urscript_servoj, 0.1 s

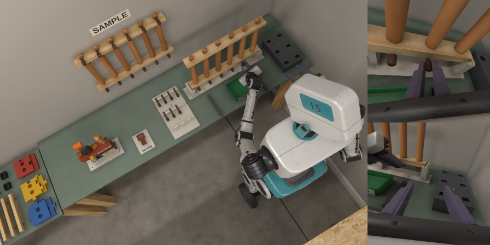R joints -34 2 23 137 55 -39 -41, 421 -297 135, 95 17 -26, 17 -98 0, 70. L joints 31 -13 -39 75 -11 -56 59, 628 -113 78, 76 -30 -58, 1 -89 46, 16. Torso joints 387. Base. Camera -54 480 1631, 33 -6 -94, -48 -87 -12
servoj([-0.5916, 0.0292, 0.4097, 2.3828, 0.9658, -0.6800, -0.7100]) # right
rq_move(116) # right
servoj([0.5334, -0.2232, -0.6838, 1.3159, -0.1860, -0.9792, 1.0378]) # left
rq_move(223) # left
set_torso([0.387])
set_base([0.000, 0.000, 0.0000])

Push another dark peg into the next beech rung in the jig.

servoj([-0.5890, 0.0297, 0.4096, 2.3809, 0.9645, -0.6815, -0.7088]) # right
servoj([0.5626, -0.2324, -0.6719, 1.2614, -0.1824, -0.9466, 1.0375]) # left
rq_move(255) # left
